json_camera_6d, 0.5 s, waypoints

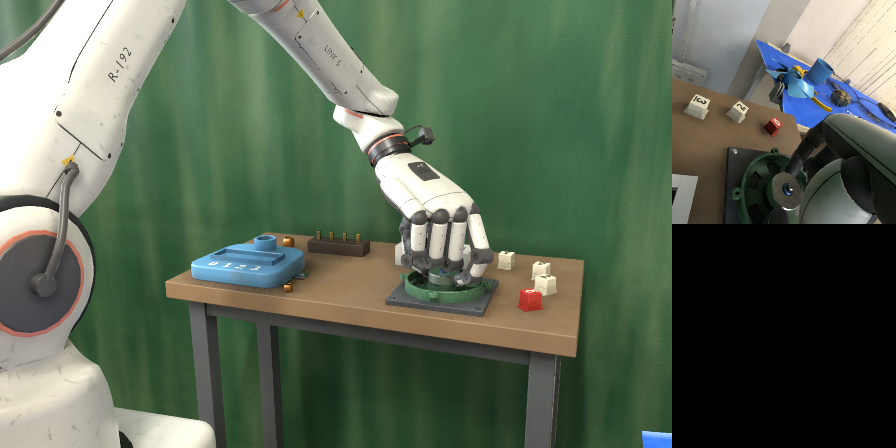R 155 86 873, 6 98 21, 59 14 -80, 27, tips 23 33 154, 24 100 157, 9 64 89, -14 60 80, -31 59 72. Camera 315, -3 -97 -24
{"arm": {"position": [0.155, 0.086, 0.873], "rotation": [0.808, -0.170, 0.564, 0.586, 0.137, -0.798], "gripper": 0.027, "thumb": [0.023, 0.033, 0.154], "index": [0.024, 0.100, 0.157], "middle": [0.009, 0.064, 0.089], "ring": [-0.014, 0.060, 0.080], "little": [-0.031, 0.059, 0.072]}}

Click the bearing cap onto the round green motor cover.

{"arm": {"position": [0.155, 0.073, 0.870], "rotation": [0.808, -0.170, 0.564, 0.586, 0.137, -0.798], "gripper": 0.028, "thumb": [0.023, 0.033, 0.154], "index": [0.024, 0.100, 0.157], "middle": [0.009, 0.063, 0.094], "ring": [-0.014, 0.059, 0.082], "little": [-0.031, 0.058, 0.074]}}
